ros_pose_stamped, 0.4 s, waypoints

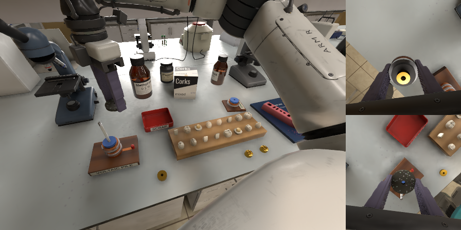R 495 -67 212, 0 1 -100, -96 -28 0, 53. L 508 251 202, 0 0 -100, 67 -74 0, 56. Base. Head -32 43. Camera 141 -44 450, 62 -39 -68, -53 -85 0
right_pose: {position: {x: 0.4951, y: -0.0670, z: 0.2117}, orientation: {x: -0.801, y: 0.598, z: 0.002, w: 0.002}}
right_gripper: {position: 0.0532}
left_pose: {position: {x: 0.5083, y: 0.2510, z: 0.2024}, orientation: {x: -0.934, y: -0.358, z: 0.000, w: 0.000}}
left_gripper: {position: 0.0557}
base: {forward: 0.0000, left: 0.0000, turn_left: 0.000}
head: {pan: -0.560, tilt: 0.749}

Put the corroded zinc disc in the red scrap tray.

right_pose: {position: {x: 0.5388, y: -0.1896, z: 0.1745}, orientation: {x: -0.917, y: 0.400, z: 0.002, w: 0.001}}
right_gripper: {position: 0.0433}
left_pose: {position: {x: 0.5078, y: 0.2511, z: 0.2041}, orientation: {x: -0.934, y: -0.358, z: -0.001, w: -0.001}}
left_gripper: {position: 0.0456}
base: {forward: -0.0002, left: 0.0000, turn_left: 0.000}
